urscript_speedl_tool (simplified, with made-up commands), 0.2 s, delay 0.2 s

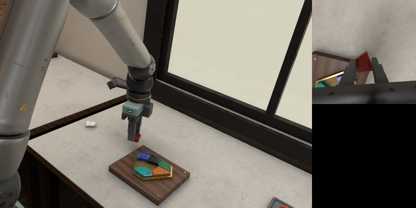R -6 482 734, 0 100 0, 33 0 95, 30. Camera 544, 6 45 89, 99 -13 0

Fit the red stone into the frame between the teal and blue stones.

speedl(in_tool([-0.047, -0.102, -0.003, -0.01, -0.01, -1.66]), a=5)
rq_move(198)
